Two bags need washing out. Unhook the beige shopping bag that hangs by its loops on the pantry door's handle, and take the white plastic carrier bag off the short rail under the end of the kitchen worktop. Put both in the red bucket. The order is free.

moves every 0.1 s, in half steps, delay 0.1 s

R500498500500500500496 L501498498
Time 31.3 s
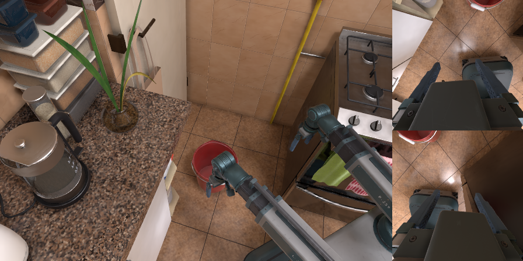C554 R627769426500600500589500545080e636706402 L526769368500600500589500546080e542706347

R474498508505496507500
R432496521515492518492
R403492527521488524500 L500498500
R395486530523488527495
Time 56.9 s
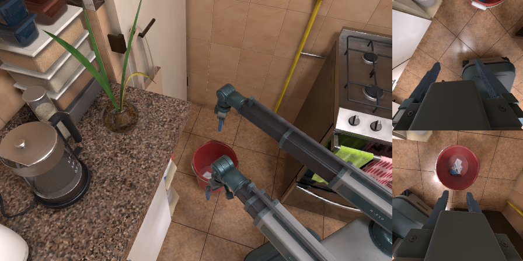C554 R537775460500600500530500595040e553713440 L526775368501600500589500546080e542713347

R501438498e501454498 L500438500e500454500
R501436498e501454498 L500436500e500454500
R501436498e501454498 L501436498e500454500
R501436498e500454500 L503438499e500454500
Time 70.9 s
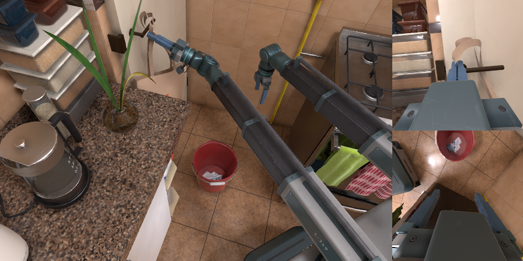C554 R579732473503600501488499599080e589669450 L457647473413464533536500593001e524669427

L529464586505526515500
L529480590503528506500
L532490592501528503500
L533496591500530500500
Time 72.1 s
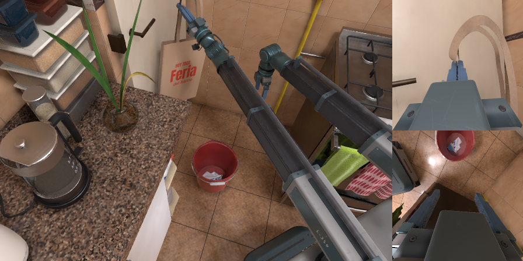C554 R579733473503600501488499599080e590670450 L485647518441462571577500564001e530670450

L569504424497496498500
L566504422497494498500
L549502427498494496500
L538500430
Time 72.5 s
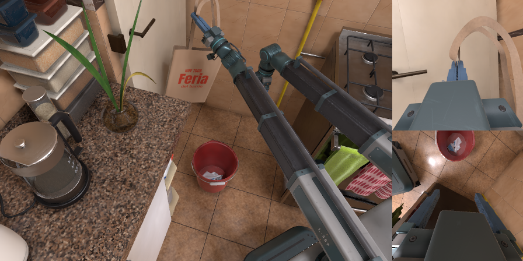C554 R579733473503600501488499599080e589669450 L499649503438466570575500566001e545669436

L530500432498496499500
L527500430498496499500
L527500430498496499500
L525500429
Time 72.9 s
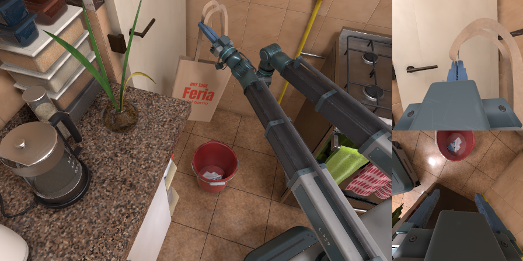C554 R579733473503600501488499599080e589670450 L506650487435468569573500568001e555670418

L527500430498498499500
L526500434498496499500
L518500457
hold
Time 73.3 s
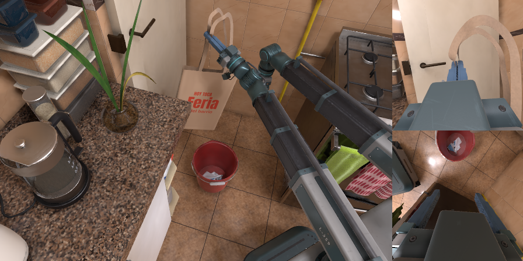C554 R579732473503600501488499599080e589670450 L511650475434469568572501570001e559670408

hold
hold
hold
hold
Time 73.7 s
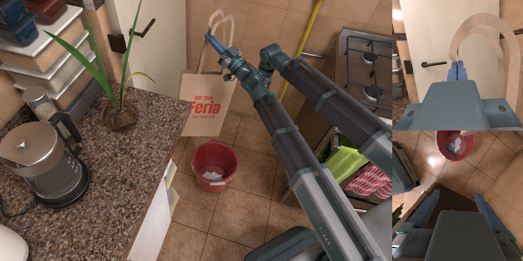C554 R579732473503600501488499599080e589670450 L511651474434469568572500570001e560670406

hold
hold
hold
hold
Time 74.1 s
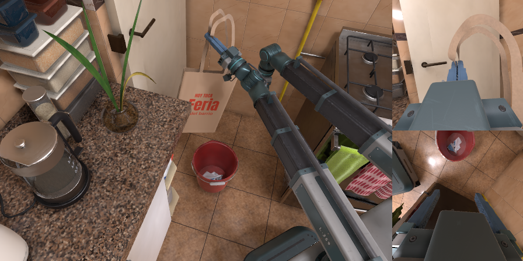C554 R579732473503600501488499599080e589670450 L511651474434469568572500570001e560670406

hold
hold
hold
hold
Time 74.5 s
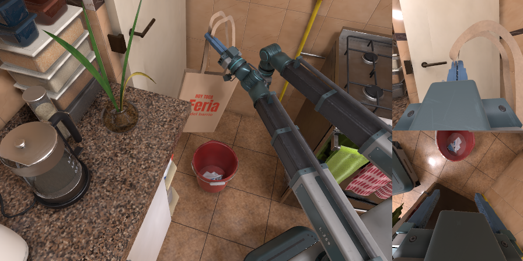C554 R579732473503600501488499599080e589669450 L511651474434469568572500570001e560669406

hold
hold
hold
hold
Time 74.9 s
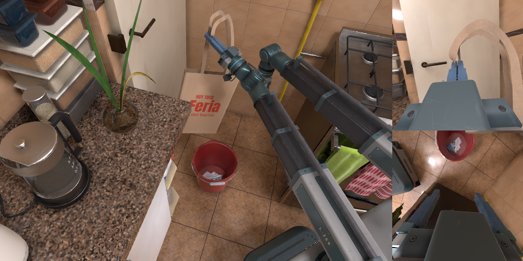C554 R579732473503600501488499599080e589669450 L511651474434469568572500570001e560670406

hold
hold
hold
hold
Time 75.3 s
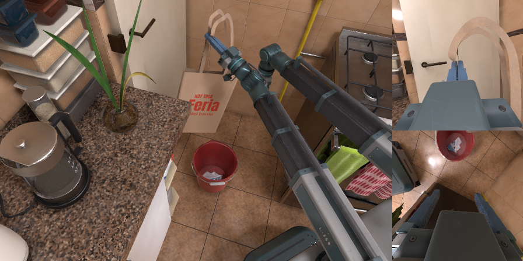C554 R579732473503600501488499599080e589670450 L511651474434469568572500570001e560670406

hold
hold
hold
hold
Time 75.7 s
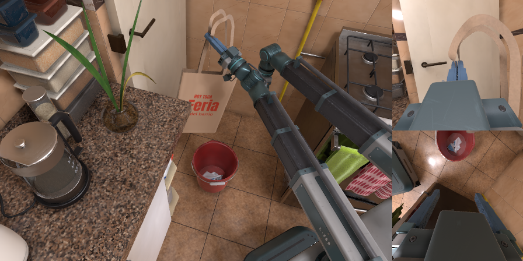C554 R579732473503600501488499599080e589669450 L511651474434469568572500570001e560669406

hold
hold
hold
hold
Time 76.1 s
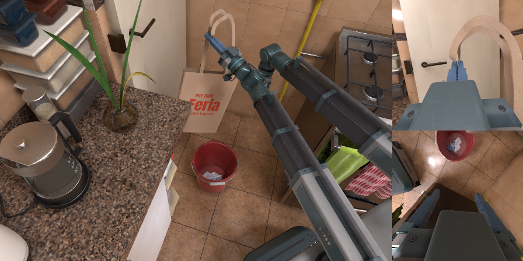C554 R579732473503600501488499599080e589670450 L511651474434469568572500570001e560670406

hold
hold
hold
hold
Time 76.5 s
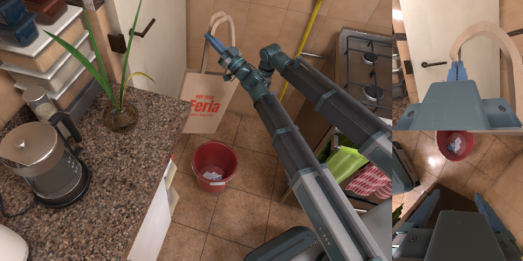C554 R579732473503600501488499599080e589669450 L511651474434469568572500570001e560669406

hold
hold
hold
hold
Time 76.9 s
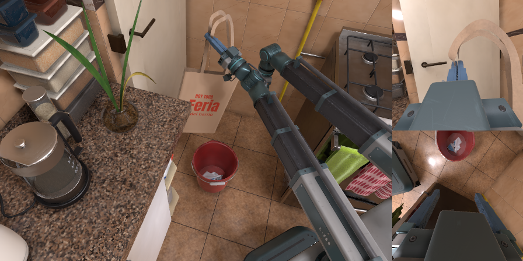C554 R579732473503600501488499599080e589669450 L511651474434469568572500570001e560669406

hold
hold
hold
hold
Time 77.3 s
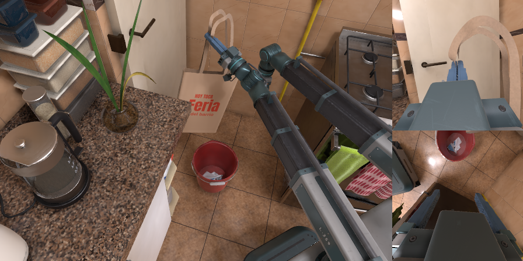C554 R579732473503600501488499599080e589670450 L511651474434469568572500570001e560670406

hold
hold
hold
hold
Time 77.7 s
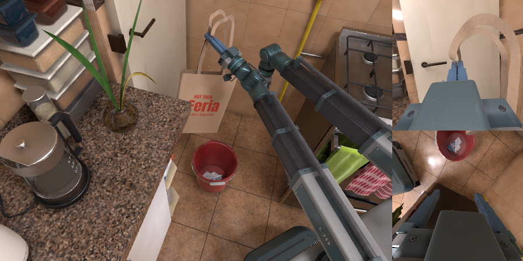C554 R579732473503600501488499599080e589669450 L511651474434469568572500570001e560669406

hold
hold
hold
hold
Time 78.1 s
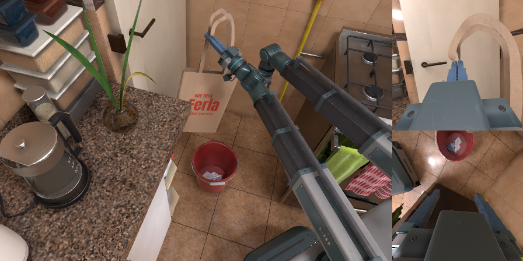C554 R579732473503600501488499599080e589670450 L511651474434469568572500570001e560670406

hold
hold
hold
hold
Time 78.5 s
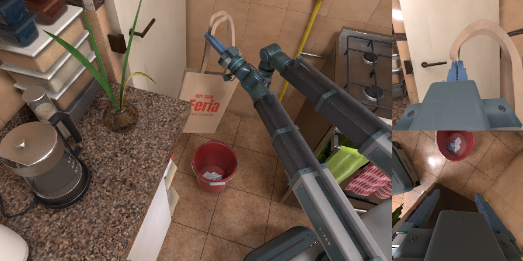C554 R579732473503600501488499599080e589670450 L511651474434469568572500570001e560670406

hold
hold
hold
hold
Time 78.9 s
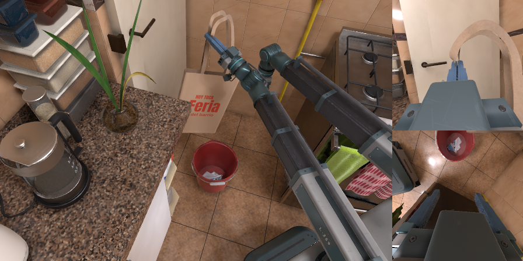C554 R579732473503600501488499599080e589669450 L511651474434469568572500570001e560669406

hold
hold
hold
hold
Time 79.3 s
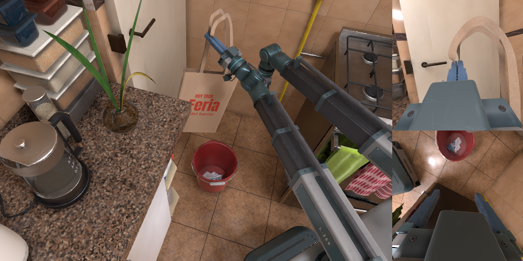C554 R579732473503600501488499599080e589670450 L511651474434469568572500570001e560670406

hold
hold
hold
hold
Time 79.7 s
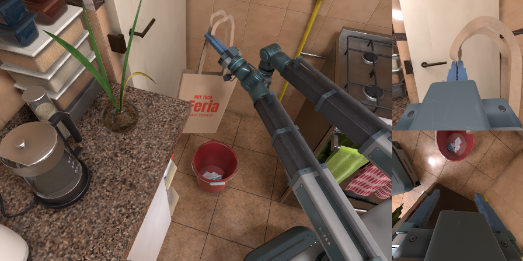C554 R579732473503600501488499599080e589669450 L511651474434469568572500570001e560669406

hold
hold
hold
hold
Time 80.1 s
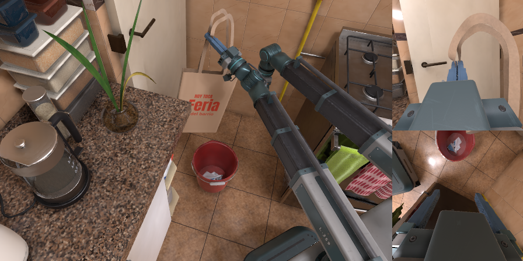C554 R579732473503600501488499599080e589669450 L511651474434469568572500570001e560669406

hold
hold
hold
hold
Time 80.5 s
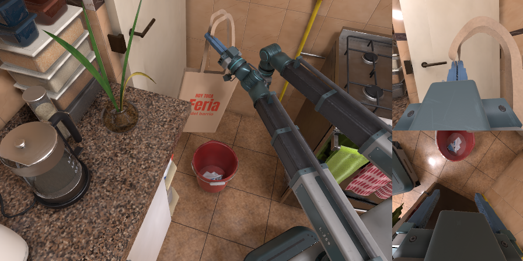C554 R579732473503600501488499599080e589670450 L511651474434469568572500570001e560670406

hold
hold
hold
hold
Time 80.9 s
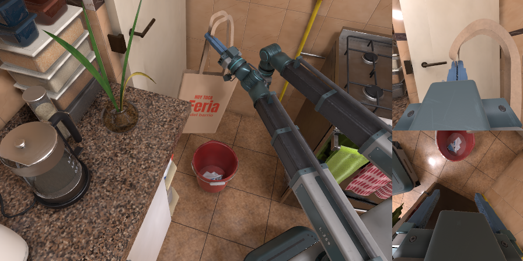C554 R579732473503600501488499599080e589669450 L511651474434469568572500570001e560669406

hold
hold
hold
hold
